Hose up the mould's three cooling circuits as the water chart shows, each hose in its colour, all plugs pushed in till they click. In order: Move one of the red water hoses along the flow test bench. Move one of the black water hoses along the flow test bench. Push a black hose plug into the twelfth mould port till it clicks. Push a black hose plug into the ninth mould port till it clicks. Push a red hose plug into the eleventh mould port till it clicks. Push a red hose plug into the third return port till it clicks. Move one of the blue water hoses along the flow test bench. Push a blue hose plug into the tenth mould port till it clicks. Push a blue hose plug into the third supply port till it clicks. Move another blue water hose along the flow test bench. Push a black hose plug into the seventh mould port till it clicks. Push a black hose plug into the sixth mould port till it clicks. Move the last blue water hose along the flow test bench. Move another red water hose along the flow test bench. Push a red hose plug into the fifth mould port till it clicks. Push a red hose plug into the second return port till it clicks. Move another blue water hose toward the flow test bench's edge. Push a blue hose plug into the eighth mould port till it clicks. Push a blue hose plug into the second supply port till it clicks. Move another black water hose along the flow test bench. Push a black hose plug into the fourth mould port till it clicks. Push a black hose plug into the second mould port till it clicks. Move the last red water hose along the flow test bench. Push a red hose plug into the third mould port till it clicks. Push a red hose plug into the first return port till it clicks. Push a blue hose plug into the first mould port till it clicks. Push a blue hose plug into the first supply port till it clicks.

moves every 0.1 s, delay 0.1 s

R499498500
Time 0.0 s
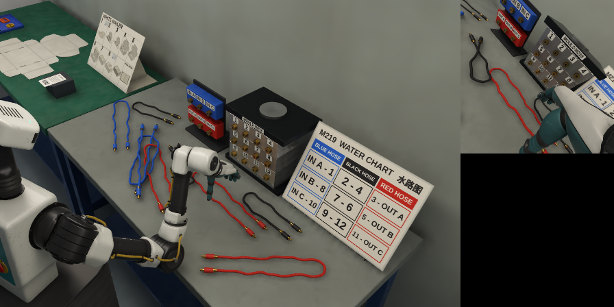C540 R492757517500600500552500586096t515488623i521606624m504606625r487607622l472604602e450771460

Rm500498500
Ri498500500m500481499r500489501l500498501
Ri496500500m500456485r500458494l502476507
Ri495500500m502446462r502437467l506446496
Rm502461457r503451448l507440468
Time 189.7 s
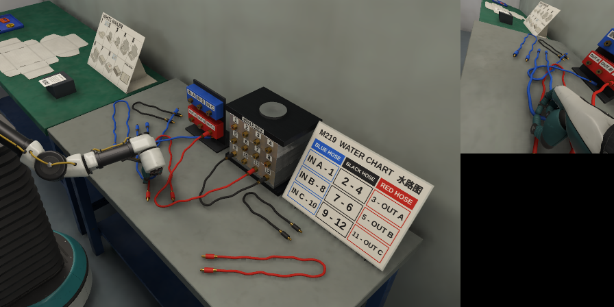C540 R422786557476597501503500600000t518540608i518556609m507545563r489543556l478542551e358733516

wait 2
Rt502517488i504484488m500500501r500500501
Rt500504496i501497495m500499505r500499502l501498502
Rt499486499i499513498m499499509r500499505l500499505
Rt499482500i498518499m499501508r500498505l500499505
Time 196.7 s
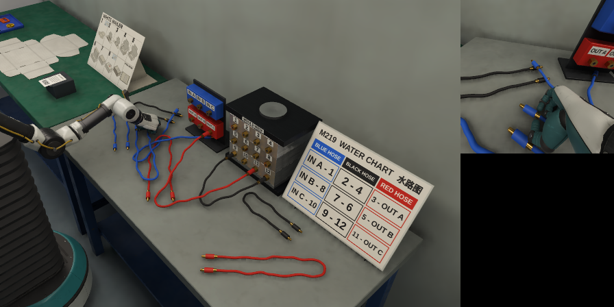C540 R411790643478591535594509534010t517529606i518564608m506543574r490540566l479539559e332754573

Rt500505500i500495500
hold
Ri500494500
Rt500502500i501494500
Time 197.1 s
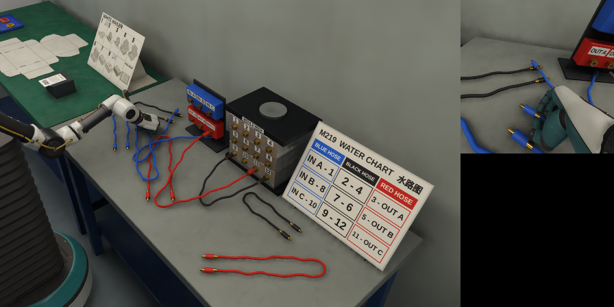C540 R411790643479591535594509534003t517533606i518560608m506543574r490540566l479539559e332754573

Rt501500499i501497498
Rt501506496i502492494m500500497r500501498l500501498
Rt502515492i503486491r500500497l500500497
Rt502517492i503485491m500500497r500500497l501500497
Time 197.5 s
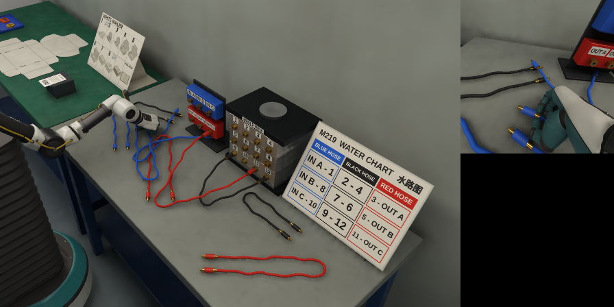C540 R411790643479591535594509534000t518534605i519556607m506543572r490540564l479539558e332754573

Rt501516492i503485491m500500497r500500497l501501497
Rt501516491i503484490m500500497r500500497l501501497
Rm500500497r500500497
Ri503484490m500500497r500500497l500500498
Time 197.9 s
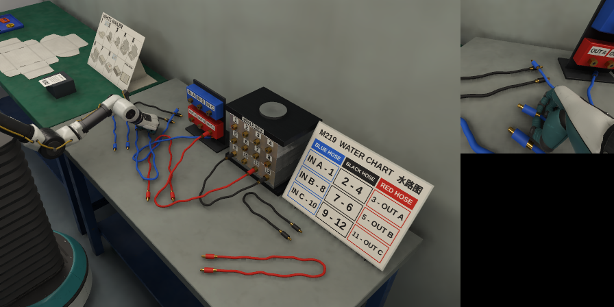C540 R411790643479591535594509534000t518536606i519556607m506543568r490540560l479540554e332754573

hold
Rt502516491m500500497r500501498l500501498
R499497500t501514492i503485491m500500497r500501498
R498490500t501510495i502489494m500500497r500501498l500501498
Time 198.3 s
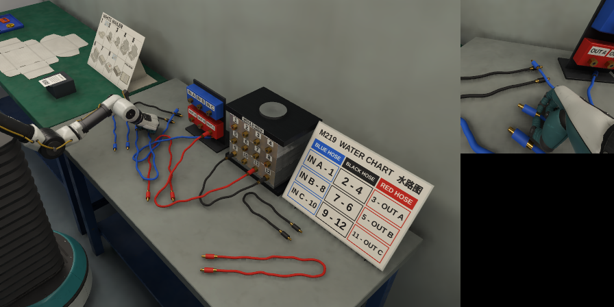C540 R411790643479591535594509534000t518536606i519556607m506544565r490541558l479541552e332754573

R498481500t500507496i501491496m500501498
R498472499i501491496r499501499l500501499
R496466498t500508496m500501499
R493466495r499502499
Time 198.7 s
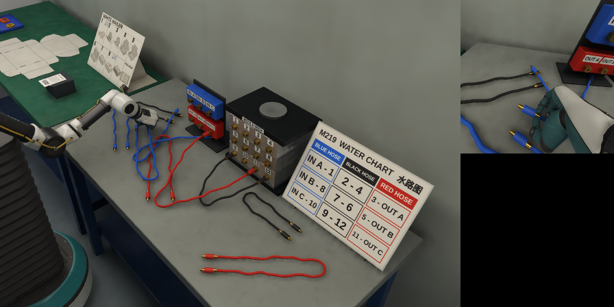C540 R411780642479591535594509534000t518535606i519555608m506545563r490542556l478542551e333754573

R491470493
R493482494t501511495i502489494
Rt501510495i502490494
Rt500509496i501491495
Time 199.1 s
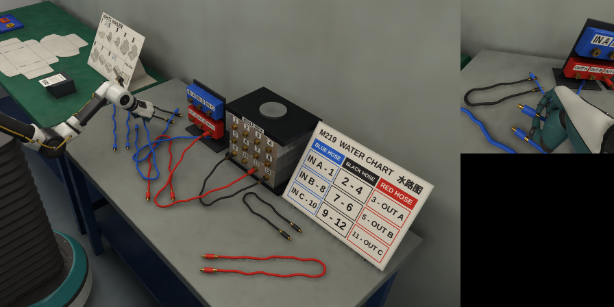C540 R408772640479591535594509534000t518535606i520555608m506545562r490543556l478542550e333754573

hold
hold
hold
B498497504
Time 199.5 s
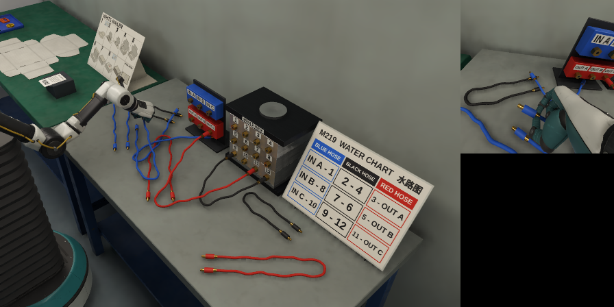C540 R408772640478591535594509534000t518535606i519555608m506545562r490543556l478542550e333754573

B494492509
B491488514
B488484518
B485480523
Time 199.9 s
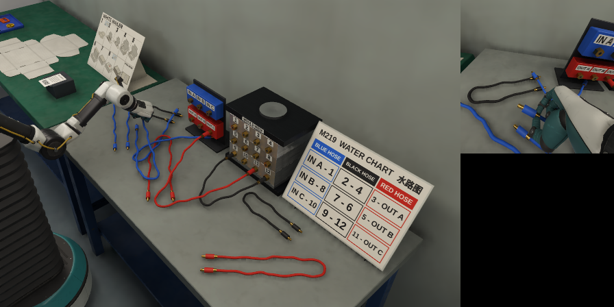C540 R407772640477591534592509538000t518535606i519555608m506545562r490543556l478542550e334754569

B482475528
B480472532
B479469536
B476465540
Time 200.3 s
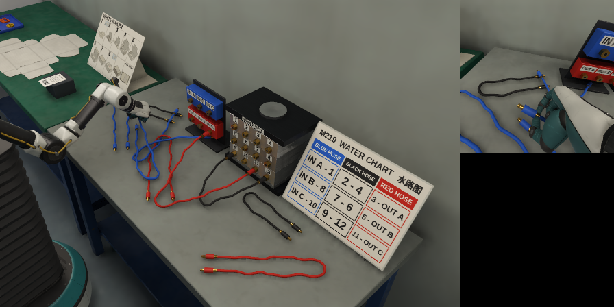C540 R402772640474591532588509546000t518535606i519555608m506545562r490543556l478542550e336754563

B474463542
B473461544
B472459547
B471458548
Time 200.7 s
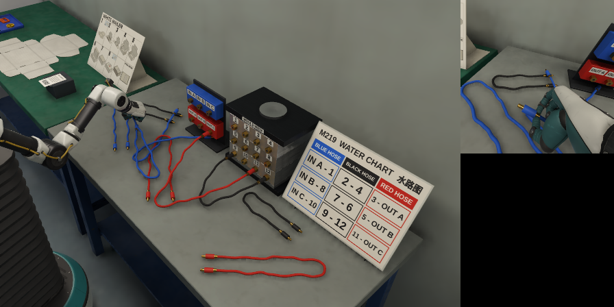C540 R396772638470591528582509557000t518535606i519555608m506545562r490543556l478542550e340754554

B471458548
B471457549
B470457550
B471459547
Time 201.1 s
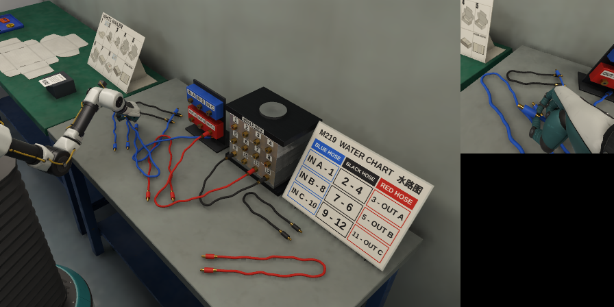C540 R389772636466591524572509568000t518535606i519555608m506545562r490543556l478542550e346754544

B471459546
B473460545
B475464542
B476466540
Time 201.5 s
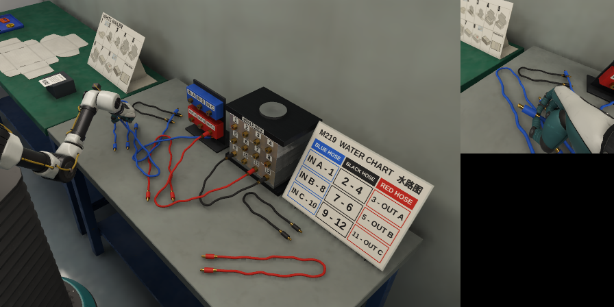C540 R383772633464591519563509577000t518535606i519555608m506545562r490543556l478542550e353754537

B478469536
B480472532
B483475528
B485479524
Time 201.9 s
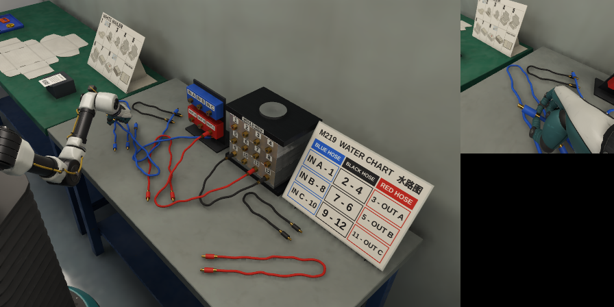C540 R379772630462591516555509583000t518535606i519555608m506545562r490543556l478542550e358754531

B488484518
B491489513
B495493509
hold
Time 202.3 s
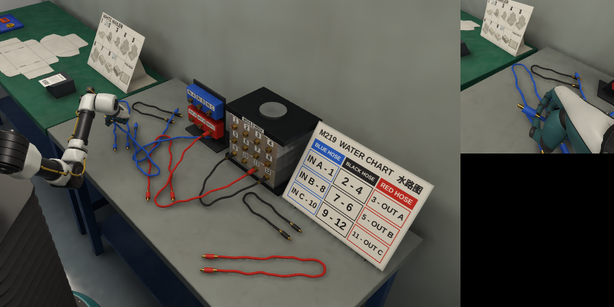C540 R378772629461591514551509585000t518535606i519555608m506545562r490543556l478542550e361754529

hold
hold
hold
hold
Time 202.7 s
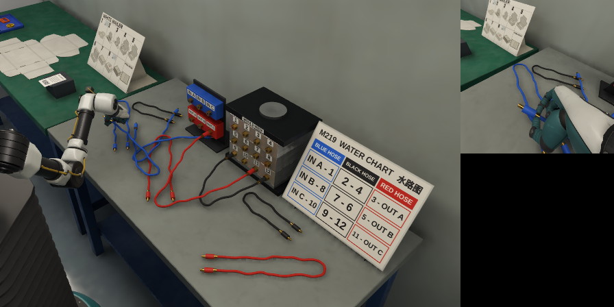C540 R377773629461591514551509585000t518535606i519555608m506545562r490543556l478542550e361754529

R514493499500503500500
R528488500501507500500
R541486496501511500500t501510495
R547488490501513500500t501509496
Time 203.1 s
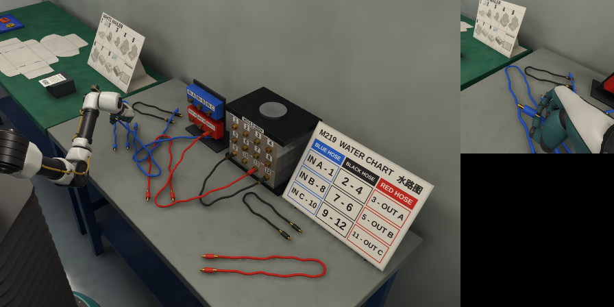C540 R388769629462591518559508581000t518535606i519555608m506545562r490543556l478542550e367753529

R551489484501515500500
R550491480502516500500
R547493478502518500500
R544494478501518500500
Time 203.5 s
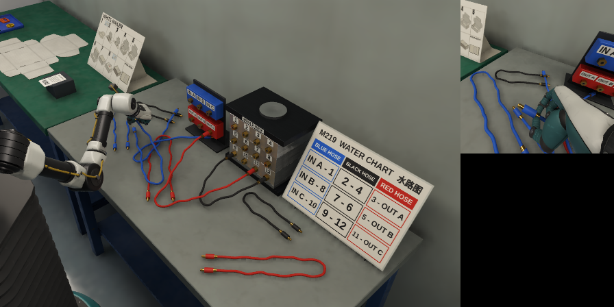C540 R409766622468590528576507565000t518535606i519555608m506545562r490543556l478542550e381753522

R541495478501519500500
R540496478501519500500
R539497478502519499500
R539497477502519499500
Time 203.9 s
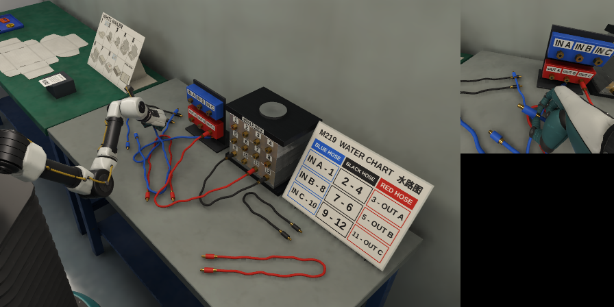C540 R427765613476590538591506542000t518535606i519555608m506545562r490543556l478542550e390752514

R540497475501519499500
R540497475501519499500
R538498476501519499500
R536498477501519499500
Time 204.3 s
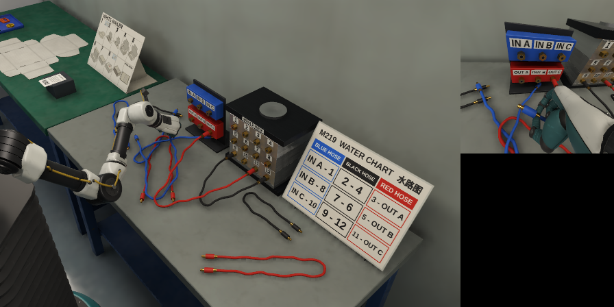C540 R445765604489589545599505516000t518535606i519555608m506545562r490543556l478542550e398750507

R536498476501519499500
R537499475501519499500
R538499475501519498500
R537499475501519498500
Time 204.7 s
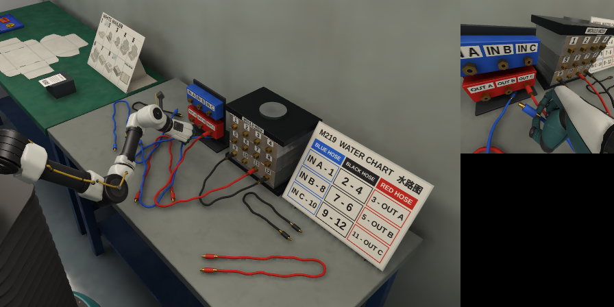C540 R461765594503588547599503488000t518535606i519555608m506545562r490543556l478542550e404747502

R535498476501519499500
R535499475501519499500
R537500474501519498500
R539501472501519498500
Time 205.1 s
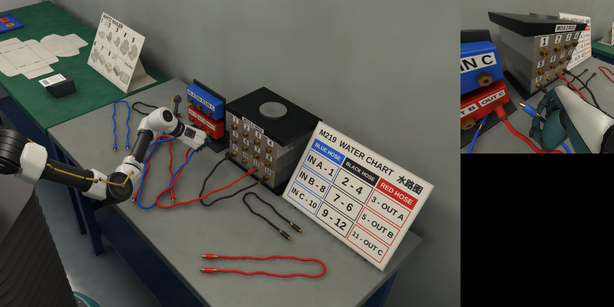C540 R477766583517587546592502461000t518535606i519555608m506545562r490543556l478542550e408743501

R539502471500518498500
R539504468500519498500
R534508466500519498500t501510495i502490494
R527514465500518498500
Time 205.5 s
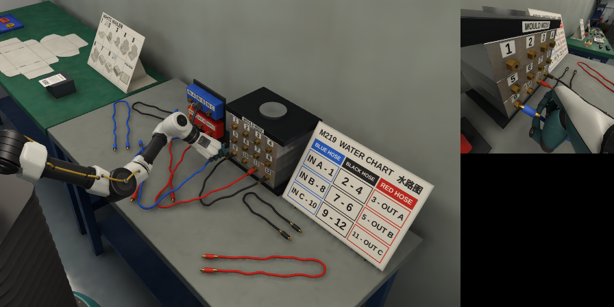C540 R494769570531586540578501438000t518535606i519555608m506545562r490543556l478542550e411739502

R517522472500515498500i502491495
R509525482500511499500
R505519494500506499500
R504509502t500509496
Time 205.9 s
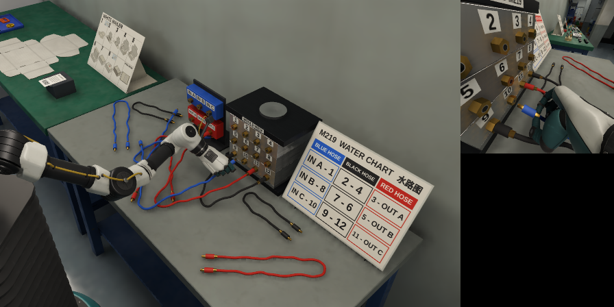C540 R501778562538586534567500426000t518535606i520555608m506545562r490543556l478542550e410740504

R503503503
R501500502
hold
R499498500
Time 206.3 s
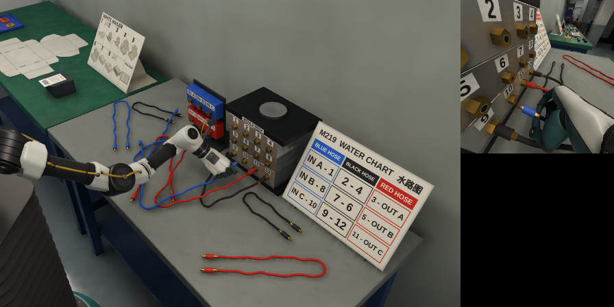C540 R502780563539586534567499425000t518535606i520555608m506545562r490543556l478542550e409739507

Rt500510495i501490494
hold
hold
hold
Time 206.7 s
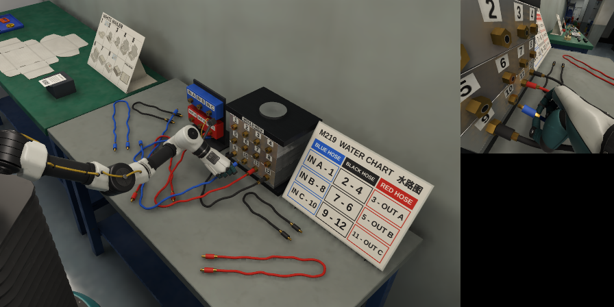C540 R502780563539586534567499426000t518535606i519555608m506545562r490543556l478542550e409739507

R503501497
R507503494
R508503495
R507500497
hold
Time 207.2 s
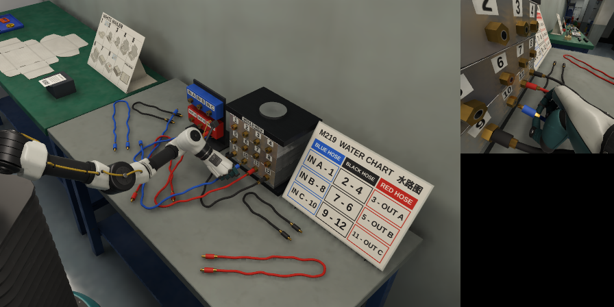C540 R505782562539586534567499425000t518535606i519555608m506545562r490543556l478542550e409738509

R500498499t501511495
Ri502489494
Rt501512494
R498497499i502488493
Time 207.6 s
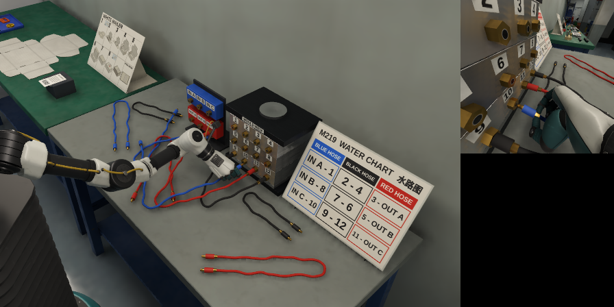C540 R506782562539586534567499425000t518535606i521555608m506545562r490543556l478542550e409737510

Rt500513494
Rt501513493
hold
hold
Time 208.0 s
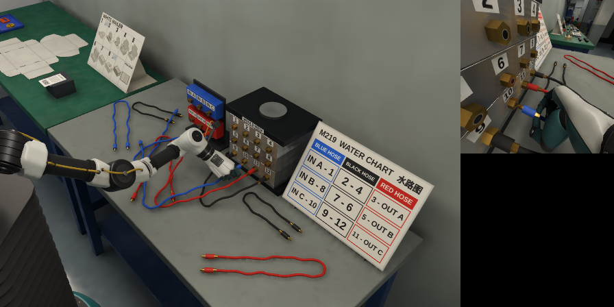C540 R506782562539586534567499425000t518535606i519555608m506545562r490543556l478542550e409737510

R499498496
R499498494
R501497496
R502497499
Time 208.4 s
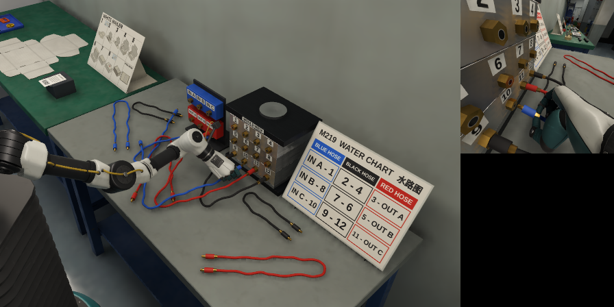C540 R506782560539586534567499425000t518535606i519555608m506545562r490543556l478542550e410738509

R502497501
R501497502
R502496503t502514493i503487492
R503496504t502516491i503485490
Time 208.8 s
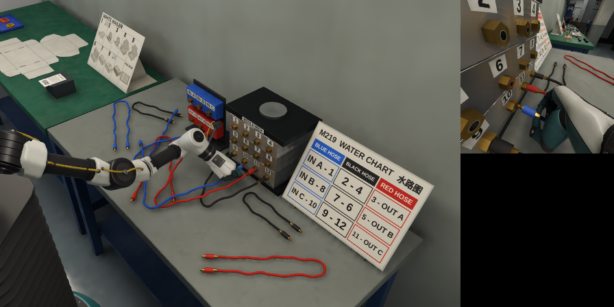C540 R507782561539586533566499425000t518535606i519555608m506545562r490543556l478542550e409736511

Rt502518490i504484489
R503495504t503519489i504482488
R502492505501499500500
R500488506
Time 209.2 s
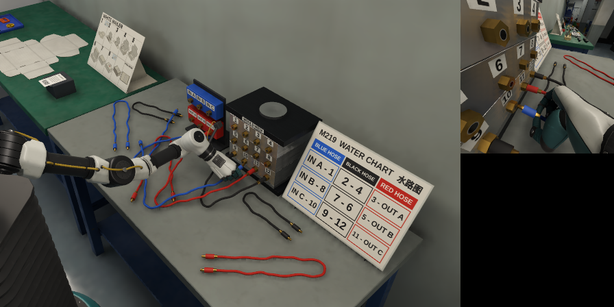C540 R507782561538586533566499425000t517536606i519555608m506545562r490543556l478542550e409735513

R500485506
R500484507
hold
R501492506
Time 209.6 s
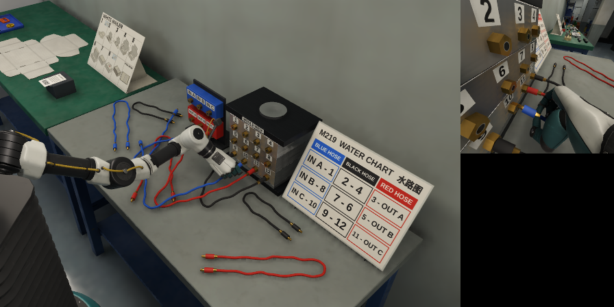C540 R506779561538586533566500425000t517536606i519555608m506545562r490543556l478542550e410736511

hold
hold
R499496503
R496499501501500500500
R496503500
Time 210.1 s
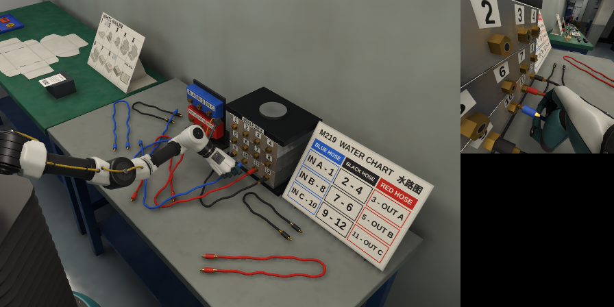C540 R506779562538586534567500425000t518536606i519555608m506545562r490543556l478542550e410736510

R496505499t502517490i503484489
R497502499t501512494i502488493
Rt501508496i502491495
hold
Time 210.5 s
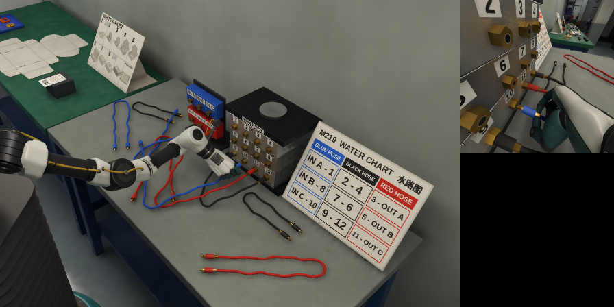C540 R506781562538586534566500425000t518535606i521555608m506545562r490543556l478542550e409737510

hold
Rt501510495
hold
Ri499490494
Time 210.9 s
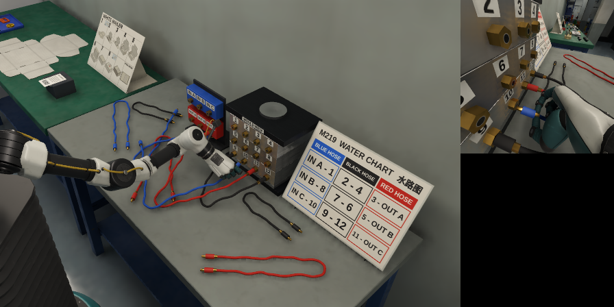C540 R506781562538586534566500425000t518535606i522555608m506545562r490543556l478542550e409737510

Rt500511495
R499498498t501511494i500489493
R499499495t501512494
R498501493
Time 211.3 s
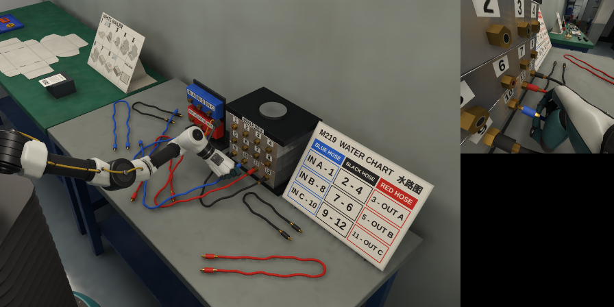C540 R506781561538586534566500425000t517535606i519555608m506545562r490543556l478542550e410737510

R500501494
R502500497
hold
Rt502514493i503487492
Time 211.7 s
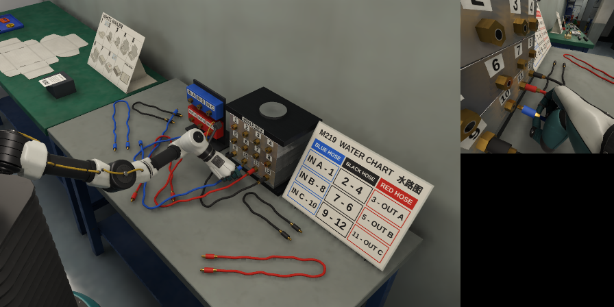C540 R506782560538586534566500425000t517535606i519555608m506545562r490543556l478542550e410737509

R499498499t502516492i503486491
Rt502517490i503484489
Rt503519489i504483488
hold
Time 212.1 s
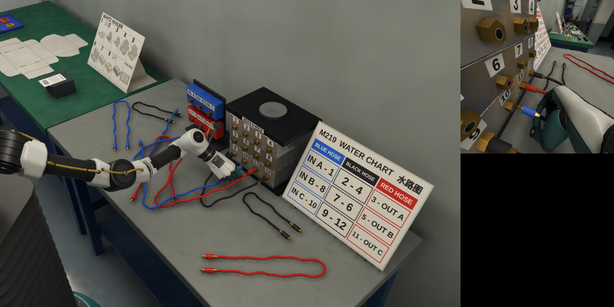C540 R506782560538586534566500425000t518535606i519555608m506545562r490543556l478542550e410737510

hold
Rt502516491i503484490
Rt501512494i502488493
R497495501t501509496i502491495
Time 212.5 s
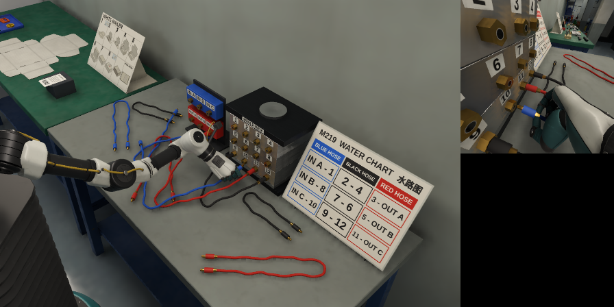C540 R506782560538586534566500425000t518535606i520555608m506545562r490543556l478542550e410737510

R496493503t501511495i501489494
R496494503t501512494i500488493
hold
R498497499t501513493
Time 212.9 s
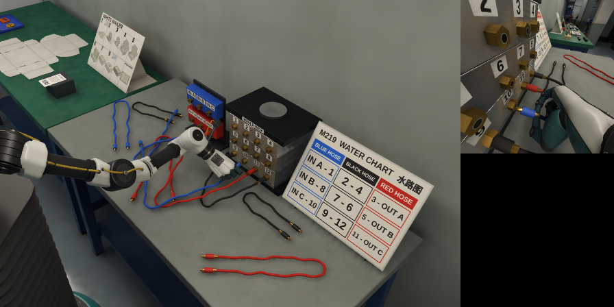C540 R506781562538586534566500425000t518535606i521555608m506545562r490543556l478542550e410737510

Ri500488492
hold
hold
hold
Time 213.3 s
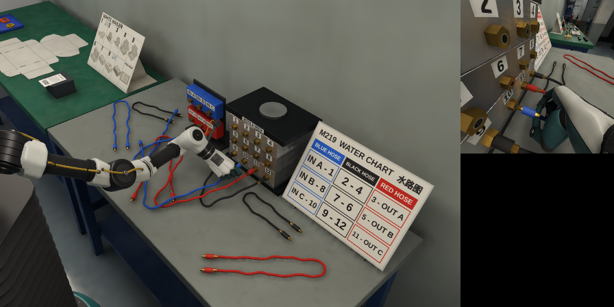C540 R506781562538586534566500425000t517535606i519555608m506545562r490543556l478542550e410737510

R501498498
R502499497t501509496i501491495
R502498498
R502498500
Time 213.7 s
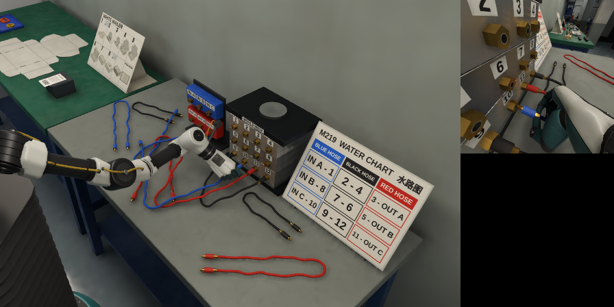C540 R507781561538586534566500425000t517535606i519555608m506545562r490543556l478542550e410736510

R502497502
R502495504t502511494i502489493
R501493504t503513493i503487492
R500490505t503515492i502485490
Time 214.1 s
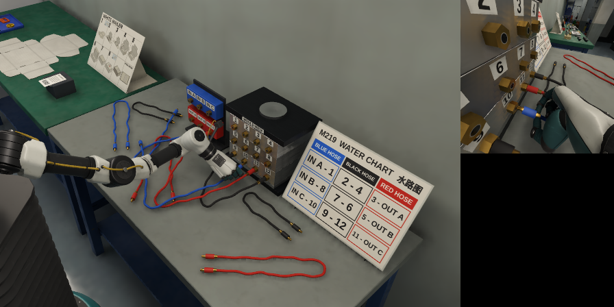C540 R508781561538586534566500425000t516536606i522555608m506545562r490543556l478542550e410735513

R498489504t503516491i500484489
R498487503t504518490i503483488
Rt505518490i504482488
hold
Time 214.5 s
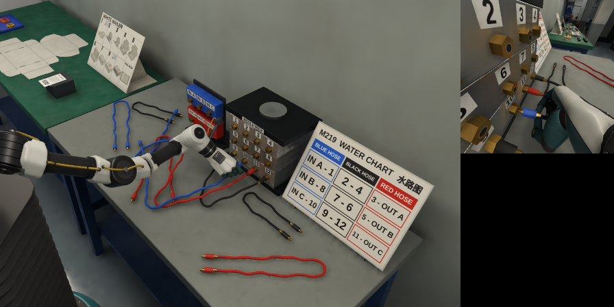C540 R507778562538586534566500425000t514537605i519555608m506545562r490543556l478542550e410735512

hold
hold
R498497499
R497499496501500500500
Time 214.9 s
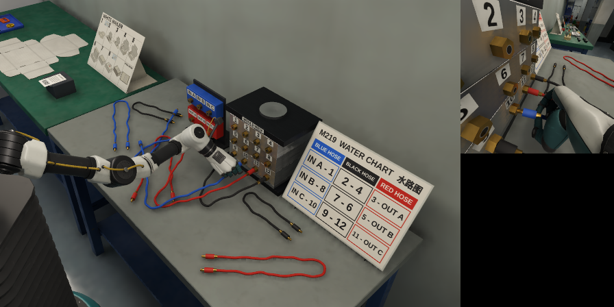C540 R507778562538586534566501425000t515536605i519555608m506545562r490543556l478542550e410735511

R499502495
R500503495t505516491i504484489
Rt504512494i503488492
R499498497t504508497i502491495
